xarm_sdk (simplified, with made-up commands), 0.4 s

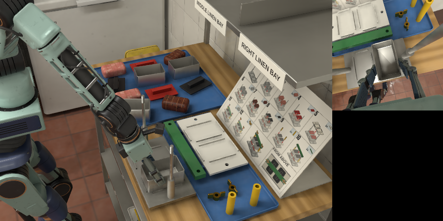R 374 -357 68, 38 0 -93, -1 -100 0, 71. Base. Camera 102 -1122 970, 29 72 -64, 93 -37 0
arm.set_servo_cartesian([374.1, -357.2, 68.5, 179.9, -22.1, -0.3])
arm.set_gripper_position(438)
base.move(0.0, 0.0, 0.0)

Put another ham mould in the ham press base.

arm.set_servo_cartesian([374.1, -357.4, 73.5, 179.9, -22.2, -0.3])
arm.set_gripper_position(530)
base.move(-0.1, 0.0, 0.0)
